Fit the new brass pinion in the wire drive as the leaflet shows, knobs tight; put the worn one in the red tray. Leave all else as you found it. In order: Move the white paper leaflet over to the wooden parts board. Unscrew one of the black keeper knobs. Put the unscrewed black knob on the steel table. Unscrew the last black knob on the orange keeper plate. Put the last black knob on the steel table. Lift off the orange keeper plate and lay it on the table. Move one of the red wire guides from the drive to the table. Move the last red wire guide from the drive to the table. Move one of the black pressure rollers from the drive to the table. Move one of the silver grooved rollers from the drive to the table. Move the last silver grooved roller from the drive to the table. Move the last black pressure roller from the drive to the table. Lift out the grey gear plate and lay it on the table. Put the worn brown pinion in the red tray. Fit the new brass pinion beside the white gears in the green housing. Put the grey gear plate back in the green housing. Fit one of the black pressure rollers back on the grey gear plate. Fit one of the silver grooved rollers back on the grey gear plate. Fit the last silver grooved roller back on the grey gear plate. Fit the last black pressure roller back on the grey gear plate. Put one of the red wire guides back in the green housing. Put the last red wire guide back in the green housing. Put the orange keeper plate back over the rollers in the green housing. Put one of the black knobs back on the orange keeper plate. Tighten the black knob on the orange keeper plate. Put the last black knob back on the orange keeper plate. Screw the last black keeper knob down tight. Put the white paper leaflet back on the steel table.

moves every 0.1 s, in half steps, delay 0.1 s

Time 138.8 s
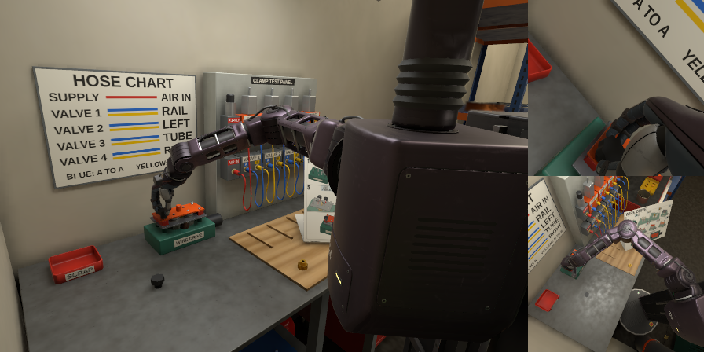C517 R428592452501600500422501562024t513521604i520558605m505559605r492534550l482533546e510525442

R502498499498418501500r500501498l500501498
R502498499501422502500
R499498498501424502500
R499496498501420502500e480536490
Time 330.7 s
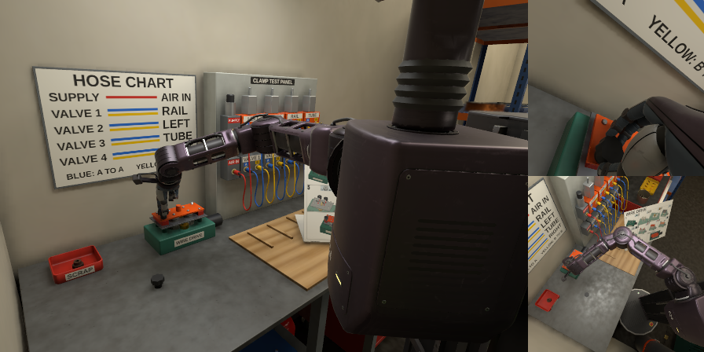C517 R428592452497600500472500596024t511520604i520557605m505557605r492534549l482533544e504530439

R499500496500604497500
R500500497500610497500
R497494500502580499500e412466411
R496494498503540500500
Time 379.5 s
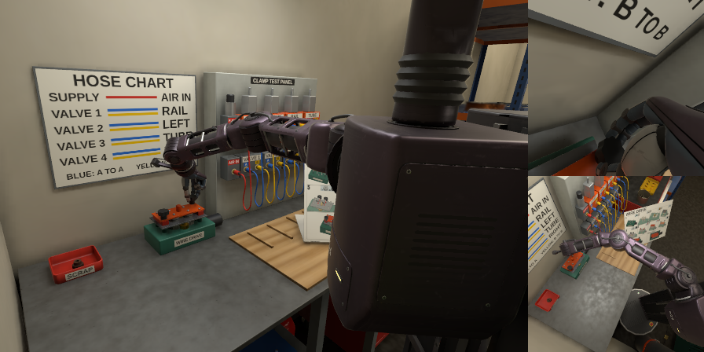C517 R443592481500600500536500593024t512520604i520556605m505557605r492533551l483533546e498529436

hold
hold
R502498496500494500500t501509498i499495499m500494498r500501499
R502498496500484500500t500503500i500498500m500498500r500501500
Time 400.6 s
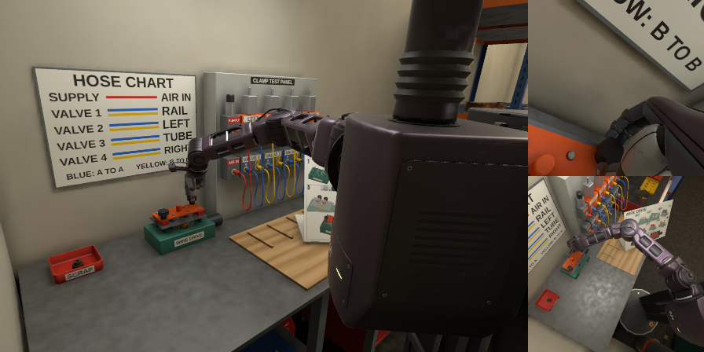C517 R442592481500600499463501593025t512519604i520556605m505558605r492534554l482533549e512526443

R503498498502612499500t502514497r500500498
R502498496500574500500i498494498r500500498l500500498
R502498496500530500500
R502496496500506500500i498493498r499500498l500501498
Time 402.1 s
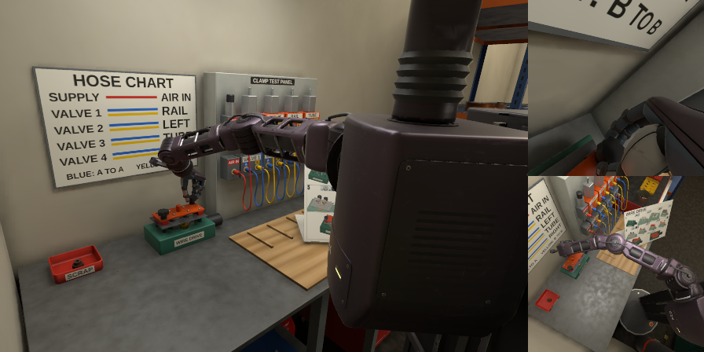C517 R442592481500600500543500590025t512520604i520557606m505558606r492536547l482535543e493529433

R502496496500492500500t500499500i499500500m499500500r500499501
R502496496500476500500t500497500i500503500m500502500
R502496496500454500500t500495500i500504500m500504500e547480530
R503498498500426500500t500494500i500507500m501506500r500500502l500500501
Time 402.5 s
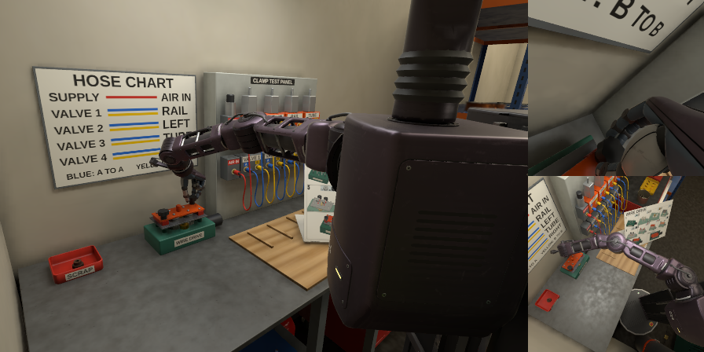C517 R442592481500600500536500593028t513519605i520559606m505559606r492535547l482535542e495528434

R504498499500402500500t500497500i500506500m500505499r500498503l500499503
R504498499498386501500i500503500m500503499r500499505l501498505
R503498498498380501500m500500499r500499503l500499503
R502498496500388503500r500500502
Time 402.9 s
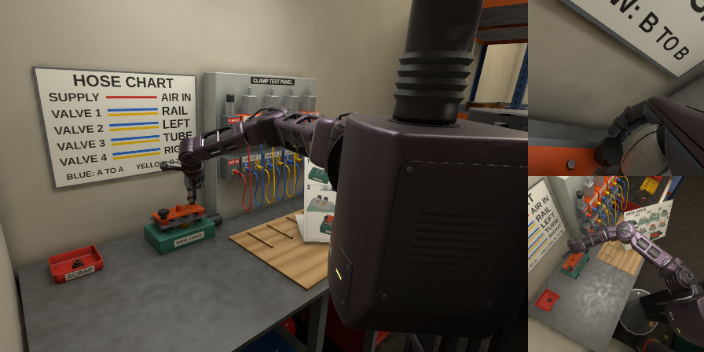C517 R443592481501600500476500597038t513514605i520565606m505565605r492534550l482534545e511526443

R500498497500402503500r500500502l500500501
R500498500500416500500
R501496502501434502500r500500503l501499503
R501496502501464502500e500500503
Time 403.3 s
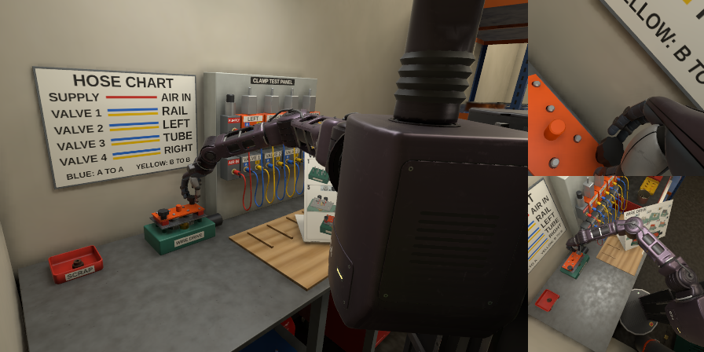C517 R443592481501600500419501559037t513514605i520564606m505564605r492534553l482533547e521527446

R502496499500488503500
Rl500500501
R500500497
R500500497
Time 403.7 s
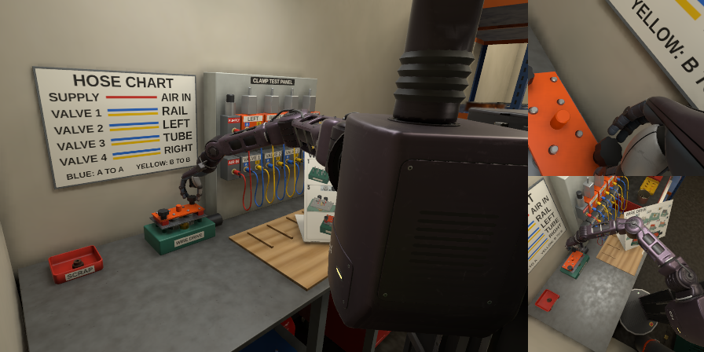C517 R443592481500600500411500545037t513514605i520564606m505564605r492533555l482533550e522527446

Rt500505500i500494500m500496500
hold
R502498496500502500500t500505500i500494499m500496500
R500498497500504500500t500505500i500493499m500496500
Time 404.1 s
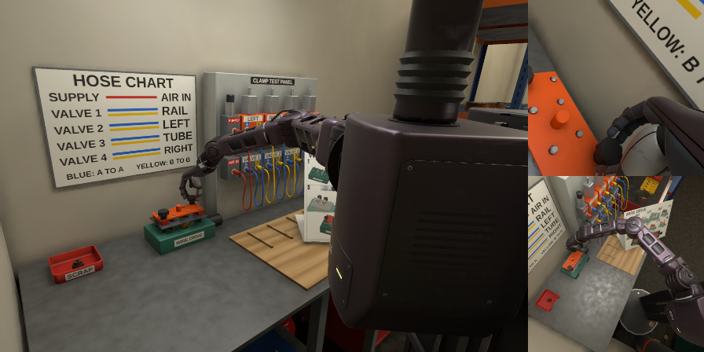C517 R443592481500600500411500546031t513517605i520560606m505562605r492533555l482533550e522527446

R500498497502506499500t500499500i500494500m500496500
R500498497502510499500i499500500m500496500
R502498496500518500500i499501500
R502500496500536500500t501508499i499497499
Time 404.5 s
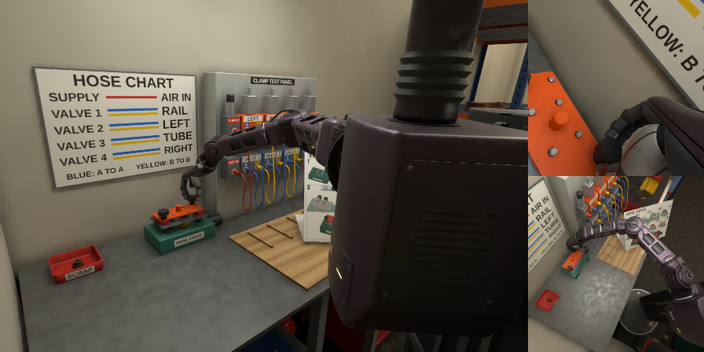C517 R442592481500600500413500549028t512517605i521557606m505558605r492533555l482533550e522527446

R502498496500558500500t501513498i499493499m500497499r500500498l500500498
R502498496500582500500t501511498i500494499l501500498
R500498497500604500500t501510498i499494499m500495498r500500497e445492486
R500498497500614500500t502510498i499493498m500494498l501500498
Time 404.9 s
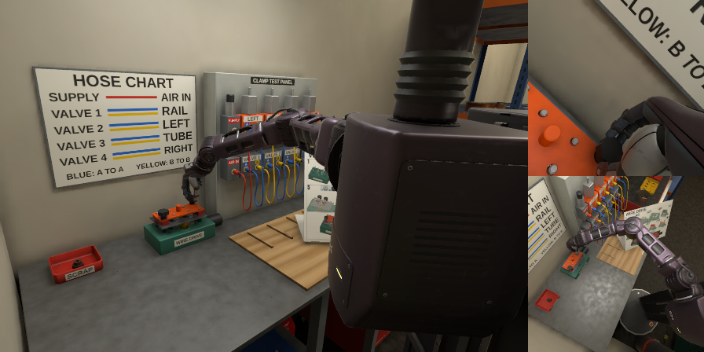C517 R443592481500600500436501577025t512520605i520557606m505559606r492534554l482533549e520526445

R500498500502618499500t502511497i499492497m500493497r500500498
R502498499502618499500t502513497i499492498r500500498l500500498e394506452
R500498497502614499500t502514496r500500498l500500498
R501496494502578499500r500500498
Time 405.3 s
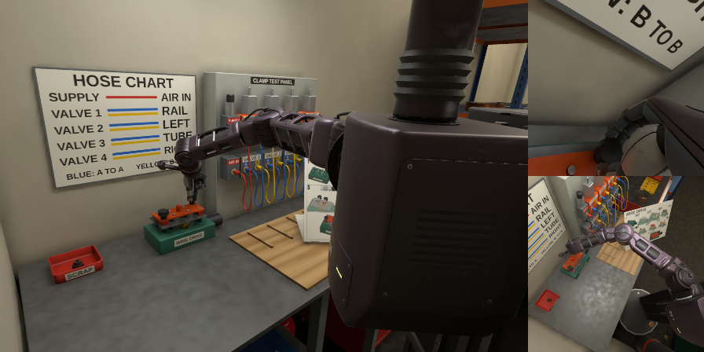C517 R443592481500600500509500600024t512520605i520556605m506557605r492533552l483533547e503526439

R501498494500536500500t503515496r500500498l500500498
hold
Rt504511497i499494498m499495498r500501498l500501499
Rt504509498m499496499l500501499
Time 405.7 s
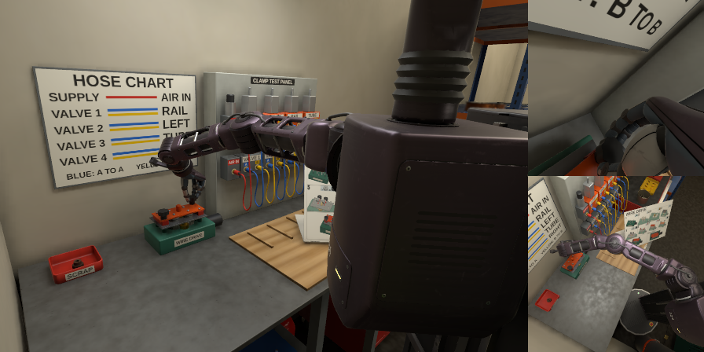C517 R443592481500600500543500590024t511520604i520556606m506558605r492533549l482533544e493529432

R502498496500498500500t502505499i499497499m500498499
R502498496500492500500t500501500i500499500m501500500r500499501l500499500
R500498497500478500500t499498500i500501500m501502500r500499501
R500498497500454500500t499496500i500503500m500504500
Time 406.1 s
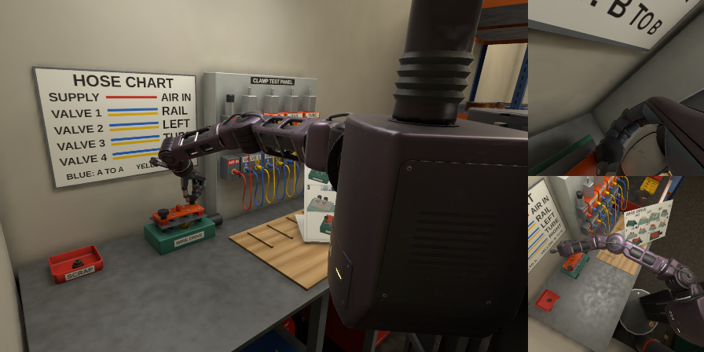C517 R443592481500600500541500591026t512520604i520557605m506559605r492534548l482534544e493528433

R502498499500428500500t499494500i500507500m500506500r500500501l500500501
R503498498500404500500t500495500i499507500r500500503
R503498498498388501500t501498500i499504500m500502500l500500503e596490546
R503498498498380501500
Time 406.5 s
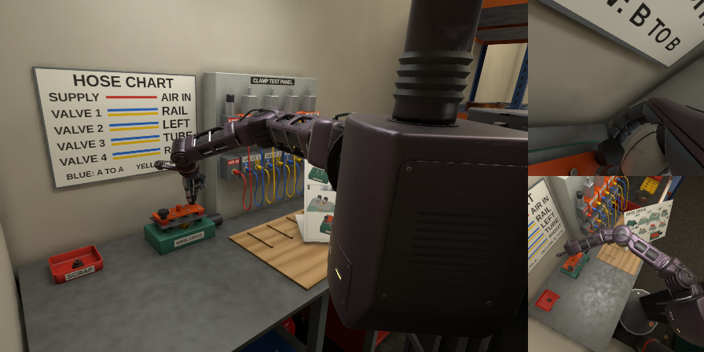C517 R442592481501600500498500600037t511515604i520563606m506564605r492533550l482533545e505526440

R503498498498386501500r499501503
R502498499500402503500r499501503l500500501
R502498499500414503500l500500501
R500496500500432503500r500500502l500500501
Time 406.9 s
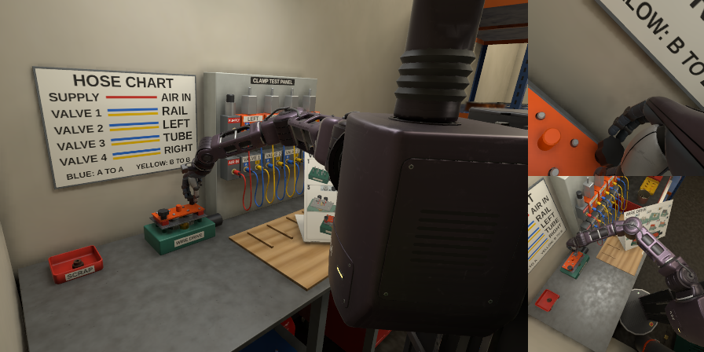C517 R443592481501600500430501571037t512515604i520565606m506564605r492534554l482533547e520526445

R500496500501460502500l501500501
Rl501500501
Rl500500501
Rl500500501
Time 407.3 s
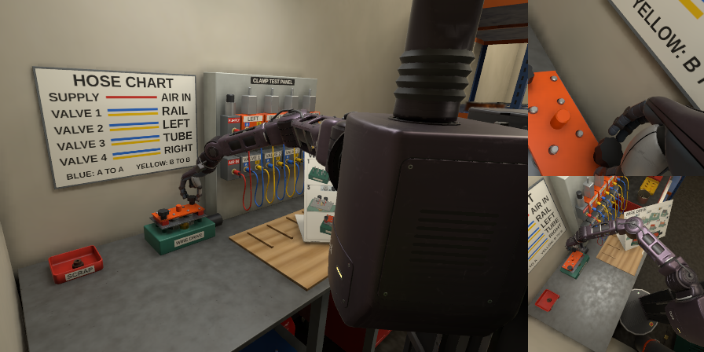C517 R443592481500600500411500546037t512515604i520565606m506564605r492534555l482533548e522527446

Rl500500501
hold
Rl500500501
R502500499
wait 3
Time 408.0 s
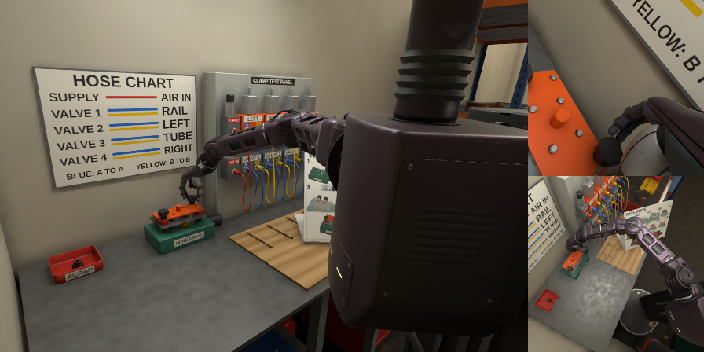C517 R443592482500600500411500546037t512515604i520565606m506564605r492534556l482533550e522527446

Rt500505500i500495500m499495500
R500498497500502500500
R500498497500504500500i500494500
R500498497500506500500t500501500i500494500m500496500
R499498496500510500500t500499500i500494500m500496500
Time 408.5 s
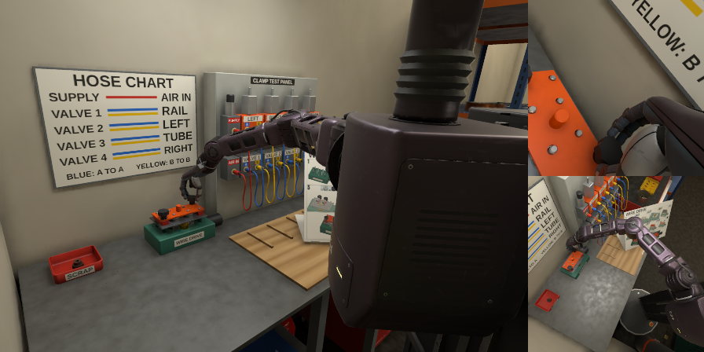C517 R443592482500600500412500547030t513518604i520560606m505560605r492534556l482533550e521527446

R499500496500518500500i500496500m500496500
R502500496500538500500i500500499m500495500
R502498496500562500500t501503500i500497499m500499500
R502498496500586500500t501509499i500494499m500497499r500500499l501500499
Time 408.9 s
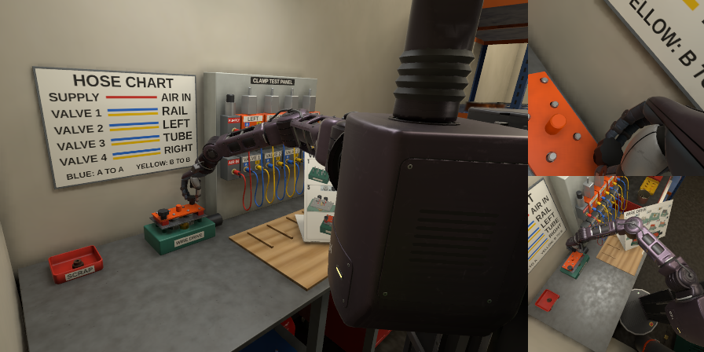C517 R442593481500600500419501558028t512516604i520557606m505557605r492534556l482533550e521526446

R500498497502606499500t501513497i499491498m500495497r500500497l501500498e442490486
R502498499503616500500t501513497m500493497
R502498499503618500500l501500498e405496463
R502498499502618499500r500500498l501500498
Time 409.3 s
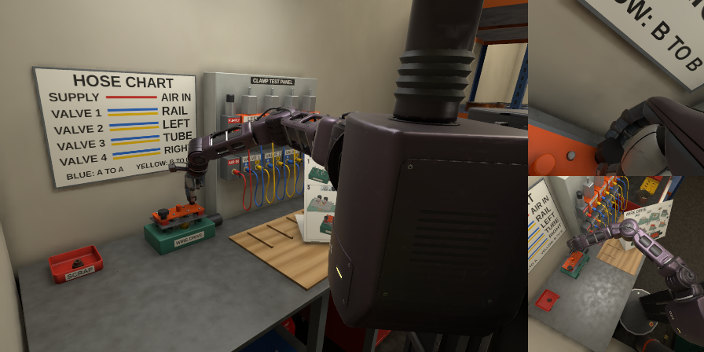C517 R442593481500600500471500596025t512519604i520555605m505557605r492534553l482533548e512525443

R500496497502610499500t502513497r500500498
R501498494500572500500t503513497m500495498r500500498l500500498
R501498494500532500500
Rm500494498r500500498l500500498
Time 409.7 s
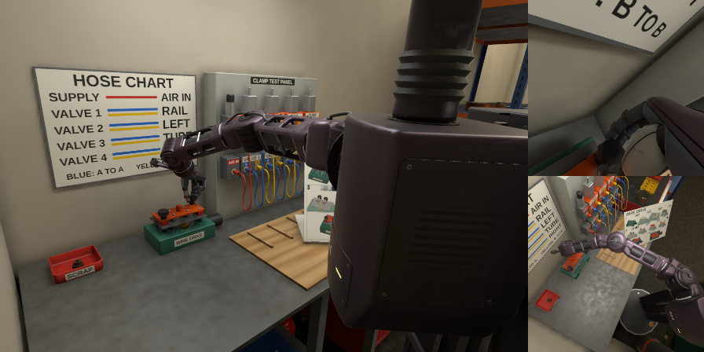C517 R442593482500600500540500592024t511519604i520555605m505557605r492533551l483533546e494528433

hold
hold
Rt504512498r500501498l500501499
Rt503509498i499494498m500495498
R502498496500494500500t501503500i500498500m500498500r499500500l501500500
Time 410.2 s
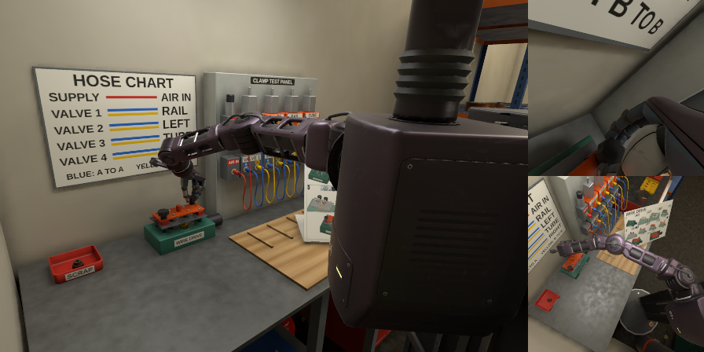C517 R442593482500600500542500591024t511519604i520555605m505557605r492533549l482533544e492529432

R502498496500484500500t500499500i500501500m500501500r500499501l500499501
R502498496500464500500t500496500i500503500m500503500
R500498497500442500500t499495500i500505500m500505500
R502498499500414500500t500495500i500508500m500506500r500500503l500500502e579480546
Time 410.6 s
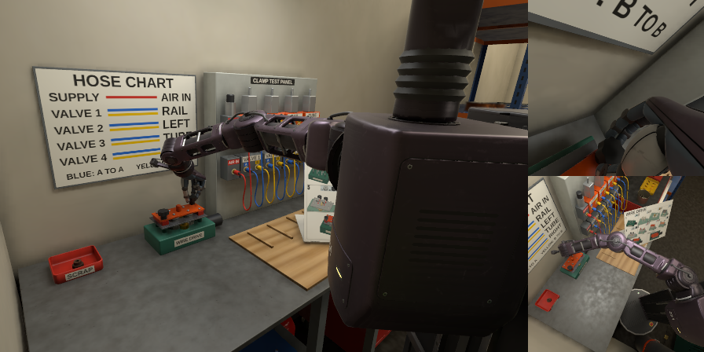C517 R442593481500600500532500595028t512518604i520558606m505559606r492533549l482533545e496527435

R503498498498394501500t501498500
R505498496498382501500t501500500i499503500m500502500l501500502
R505498496500382500500r500500502l500500501
R503498498500394500500r500500502l500500501
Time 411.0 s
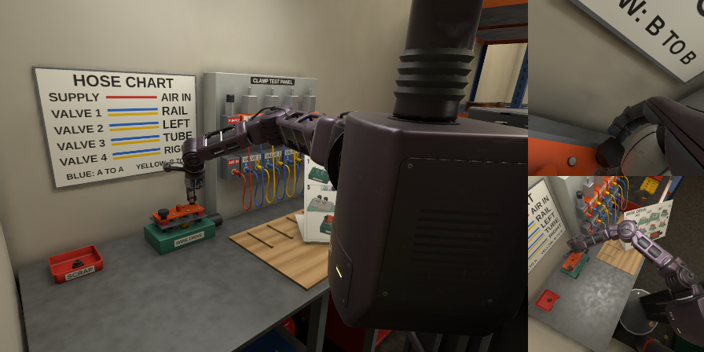C517 R442593481501600500466501594038t512514604i520565606m505565606r492533552l482532547e513525443

R502500499498410501500l500500501
R500498500500422503500l500500501
R500496500501448504500r500500501l500500501
Rl500500502
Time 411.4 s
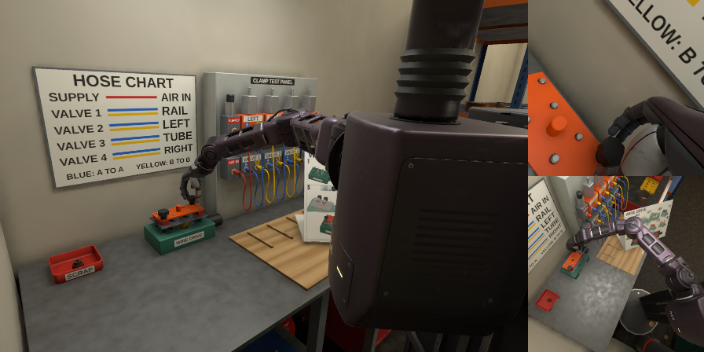C517 R443593481501600499419501559037t512514604i519564606m505564606r492533554l482532548e521526446

R502498499500496500500r500501501
hold
Rr500501501
Rt500505501i500494500m500494500
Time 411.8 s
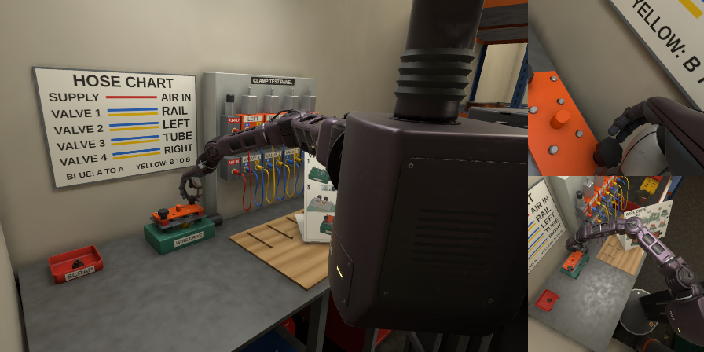C517 R442592481500600500411500545037t512514604i519564606m505564606r492534555l482532550e521527446

R502500496500502500500
Rt500505500i500494500m500494500
R500498497500504500500t500501500i500494500m500494500
R500498497500508500500i500494500m500494500
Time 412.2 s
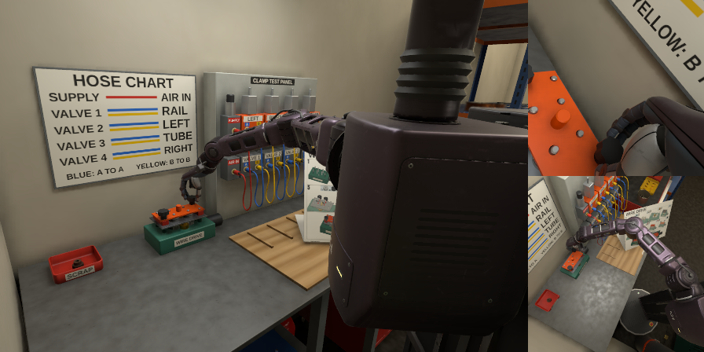C517 R443593481500600500411500546028t512518605i520559606m505559606r492534555l482532550e522527446

R500498497500514500500t500503499i500498499m500499499
R502500496500526500500t501510498i500497499m500498498r500500499
R504500495502546499500t502516496i499496498m500496497r500500497l501501498
R502498496502570499500t503516496i499494498m500493497
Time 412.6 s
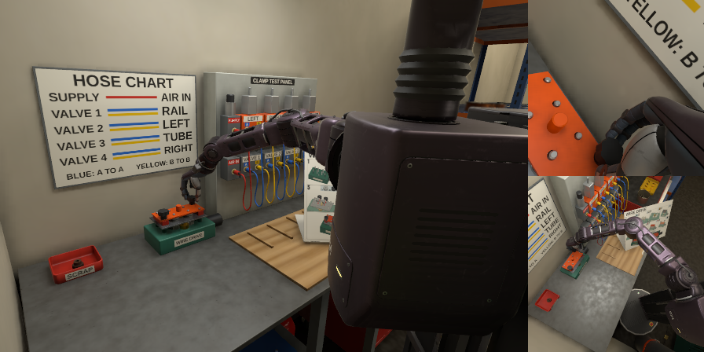C517 R442593481500600500416500555027t511518605i520557606m505557605r492534555l482532550e521527446

R500498497500594500500t503514497i499493498
R499498498500610500500i499492498r500500498l500500498
R499496498503618500500m499492498r500500498e413496470
R500498497502618499500t503514497r500500498l500500498
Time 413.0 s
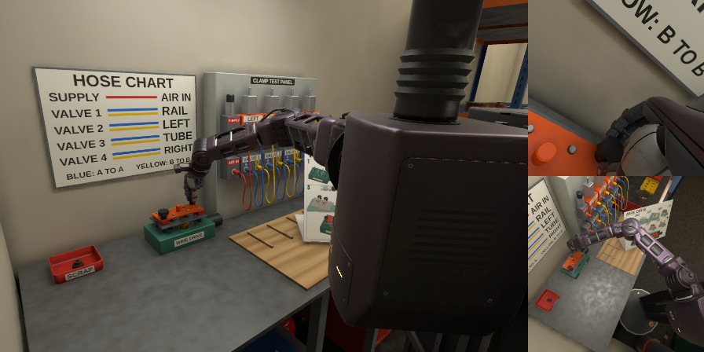C517 R443593481500600499460501592025t512520604i520557605m506558605r492534553l482533548e515526444

R500496500502618499500e386508440
R500498497500598500500r500500498l500501498
R499496496502556499500
R501498494500520500500
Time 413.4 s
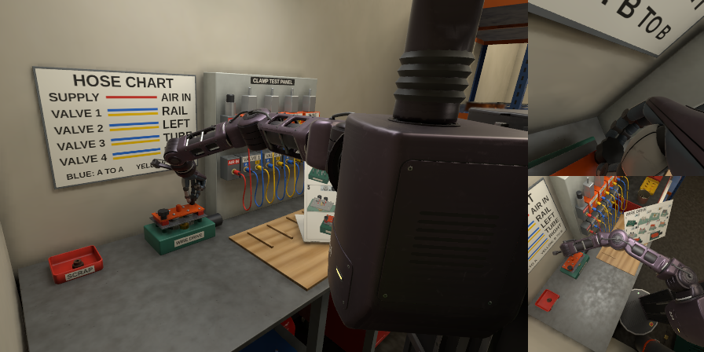C517 R443593482500600500534500594025t511519604i520556605m505557605r492534550l482533546e495528434

Rt504515497r499501498l500501498
hold
hold
hold
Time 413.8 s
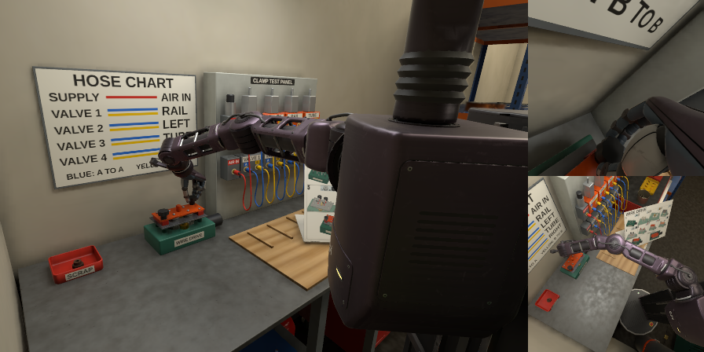C517 R443593481500600500543500590025t512520605i520557605m505557605r491535548l482535543e492529432

R500498497500494500500t502508498i499496499m500496498
R500498497500484500500t500501500i500499500m500499500
R500498497500464500500t500498500i500502500m500502500
R500498497500440500500t500496500i500504500m500504500
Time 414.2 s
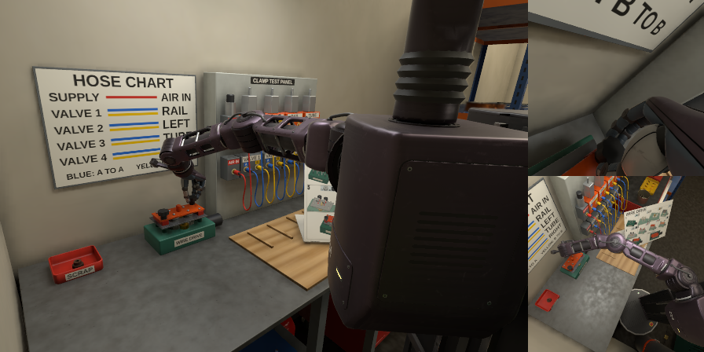C517 R443593481500600500536500593026t512519605i520558606m505558606r491535548l482535543e494528433

R502498499500414500500t500494500i500506500m500506500r500500502l500500501
R503498498498394501500r500499503l500499503
R505498496498382501500t501498500m500503500
R503498498500382503500r500499505l501498504e583500531
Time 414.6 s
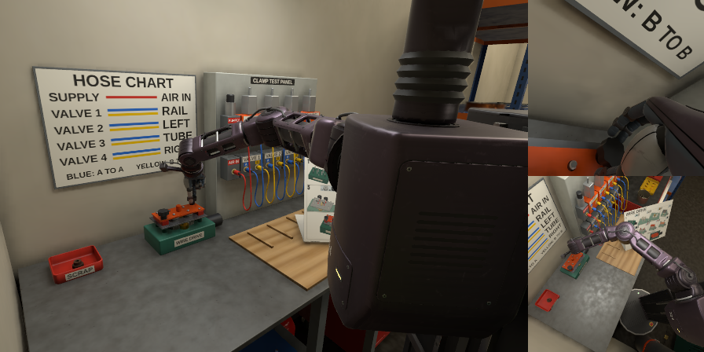C517 R442593481501600500476501597037t512514605i520563606m505564606r491534550l482534545e508526441

R503498498500396503500l500500503
R502498499498410501500
R500498500500422500500r500500502l500500501
R500496500501448502500l500500501
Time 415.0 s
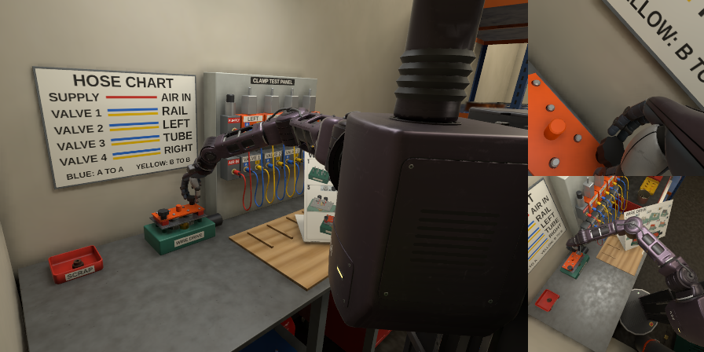C517 R443593481501600499420501560037t513514605i520564606m505565606r491533554l481534548e520526445

hold
hold
Rl501500501
hold
Rt500505500i500494500m500494500l501499501
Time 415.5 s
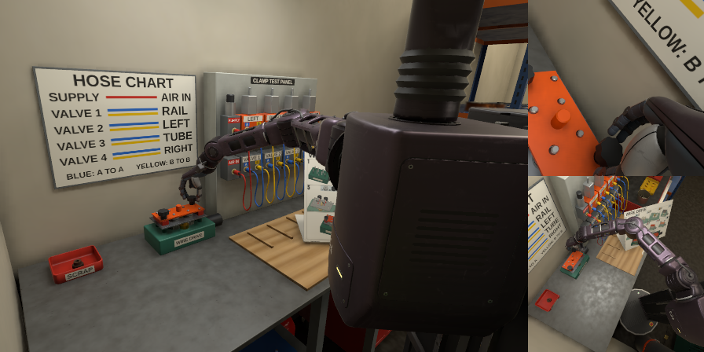C517 R443592481500600500411500546037t513514605i520564606m505565606r491533555l482534549e521527446

hold
Rt500505500i500494500
Rt500505500i500494500m500494500
Rt500499500i500494500m500494500
